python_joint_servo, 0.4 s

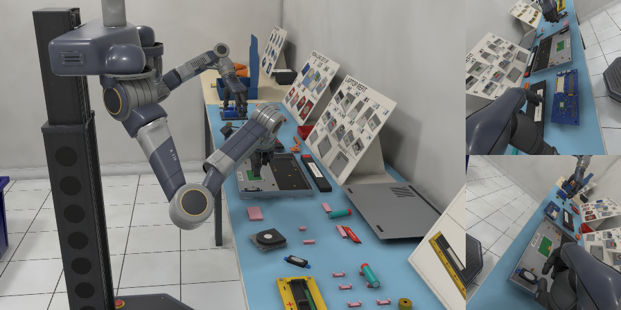R joints 44 44 -66 104 74 -89 -43, 404 -71 72, 0 3 -100, 5 100 3, 0, tips 18 35 106, 19 57 107, 7 44 70, -10 40 61, -21 40 56. L joints 84 64 -57 74 91 -104 -74, 394 473 114, -1 0 -100, -50 87 0, 96, tips 15 9 124, 23 -103 125, 7 -103 125, -10 -41 66, -22 -39 59. Torso joints 529. Base. Camera 219 -1321 620, 9 93 -36, 100 -10 0
right.servo_j([0.776, 0.776, -1.153, 1.813, 1.289, -1.548, -0.746])
right.gripper.move(0.000)
right.move_thumb(0.018, 0.035, 0.106)
right.move_index(0.019, 0.057, 0.107)
right.move_middle(0.007, 0.044, 0.070)
right.move_ring(-0.010, 0.040, 0.061)
right.move_little(-0.021, 0.040, 0.056)
left.servo_j([1.464, 1.111, -0.986, 1.284, 1.588, -1.808, -1.286])
left.gripper.move(0.096)
left.move_thumb(0.015, 0.009, 0.124)
left.move_index(0.023, -0.103, 0.125)
left.move_middle(0.007, -0.103, 0.125)
left.move_ring(-0.010, -0.041, 0.066)
left.move_little(-0.022, -0.039, 0.059)
torso.move(0.529)
base.move(0.000, 0.000, 0.000)

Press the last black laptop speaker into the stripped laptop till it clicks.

right.servo_j([1.012, 0.738, -1.115, 1.803, 1.304, -1.613, -0.852])
right.gripper.move(0.015)
right.move_thumb(0.017, 0.026, 0.107)
right.move_index(0.017, 0.068, 0.108)
right.move_middle(0.006, 0.043, 0.074)
right.move_ring(-0.010, 0.039, 0.065)
right.move_little(-0.021, 0.039, 0.059)
left.servo_j([1.464, 1.111, -0.987, 1.283, 1.588, -1.807, -1.286])
left.move_ring(-0.010, -0.040, 0.066)
